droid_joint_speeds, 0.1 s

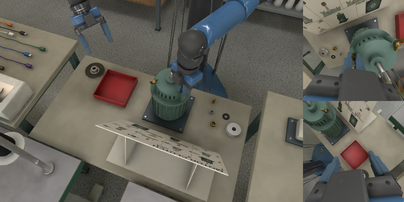R joints 45 -1 111 32 -109 -83, 394 -373 303, 33 38 -87, 75 -67 0, 80. L joints -32 21 76 0 -97 -8, 491 -41 240, 1 0 -100, -65 -76 0, 12. Torso joints 844. Base. Camera 938 -45 914, -49 -13 -86, -20 98 -3

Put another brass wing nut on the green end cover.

[0.00, 0.00, 0.00, 0.00, 0.00, 0.00, 0.14, 0.00, 0.00, -0.02, 0.00, 0.02, 0.00, 1.00, 0.000, 0.000, 0.000, 0.00]
